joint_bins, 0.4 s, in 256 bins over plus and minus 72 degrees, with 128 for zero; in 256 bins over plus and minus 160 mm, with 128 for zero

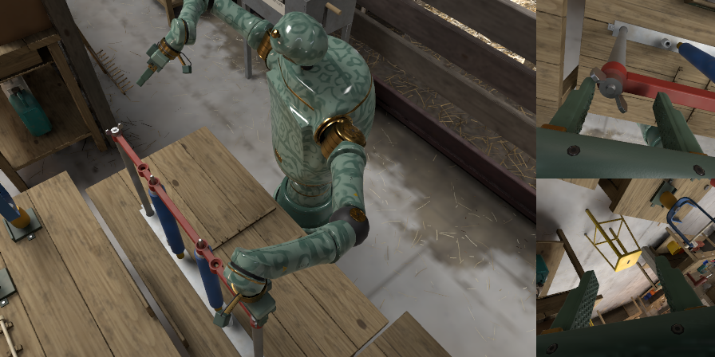R joints 125 62 -96 126 96 -95 129, 520 -270 531, 74 -5 -68, 41 83 39, 60. L joints 123 64 -93 59 149 -148 -110, 472 568 514, -1 1 -100, 27 -96 -1, 61. Torso joints 327. Base. Camera 568 871 1443, -23 -54 -81, -92 39 1

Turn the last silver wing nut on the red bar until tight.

128 128 128 128 128 128 128 139 124 119 131 118 124 131 125 141 128 128 128 128
